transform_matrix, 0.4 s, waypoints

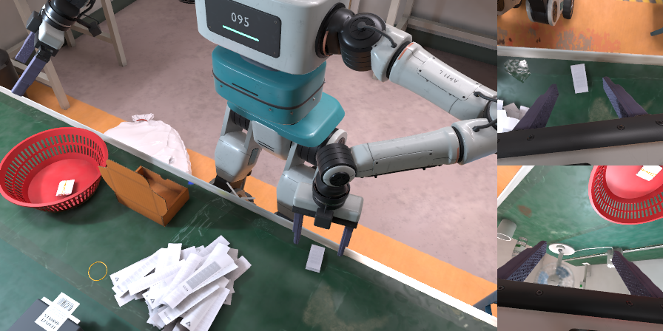R 457 -439 273, 58 -43 -70, 59 81 -1, 128. L 309 338 66, 0 0 -100, -32 95 0, 87. Base. Camera 797 526 881, -53 -41 -74, -61 79 -1
right matrix: -0.568 0.588 0.575 0.457 0.405 0.809 -0.427 -0.439 -0.716 -0.010 -0.698 0.273; gripper: 0.128
left matrix: -0.948 -0.320 0.000 0.309 -0.320 0.948 -0.001 0.338 0.001 0.000 -1.000 0.066; gripper: 0.087
base: 0.000 0.000 0.000

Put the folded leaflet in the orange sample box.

right matrix: -0.568 0.588 0.575 0.457 0.405 0.808 -0.427 -0.439 -0.716 -0.010 -0.698 0.273
left matrix: -0.946 -0.323 0.000 0.307 -0.323 0.946 -0.001 0.337 0.000 -0.001 -1.000 0.031; gripper: 0.042
